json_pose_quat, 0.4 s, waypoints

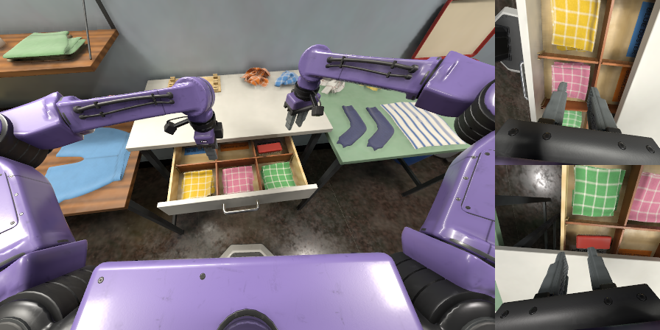R 559 -185 216, 1 2 -100, -36 93 1, 32. L 452 102 205, 0 -2 -100, 100 2 0, 33. Base. Camera 119 -2 649, 53 -2 -85, -3 -100 0
{"right": {"position": [0.559, -0.185, 0.216], "rotation": [0.007, -0.185, 0.983, 0.008], "gripper": 0.032}, "left": {"position": [0.452, 0.102, 0.205], "rotation": [0.008, 0.701, 0.713, -0.007], "gripper": 0.033}, "base": [0.000, 0.000, 0.000]}

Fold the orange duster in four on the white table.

{"right": {"position": [0.570, -0.206, 0.223], "rotation": [-0.001, -0.086, 0.996, 0.000]}, "left": {"position": [0.448, 0.103, 0.212], "rotation": [0.002, 0.704, 0.710, -0.001]}}
